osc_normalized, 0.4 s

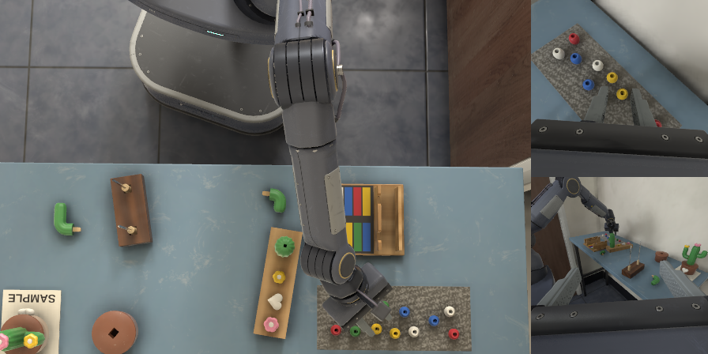R 357 -316 277, 34 93 -11, 94 -33 11, 110. L 613 536 59, 30 59 -75, 88 -47 -1, 31. Base. Camera 604 321 1434, -12 -5 -99, -34 94 0

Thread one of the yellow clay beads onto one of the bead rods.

[0.000, 0.000, 0.000, 0.000, 0.000, 0.000, -1.00, 0.033, -0.003, -0.034, -0.026, -0.005, 0.044, 0.44, 0.000, 0.000, 0.000]
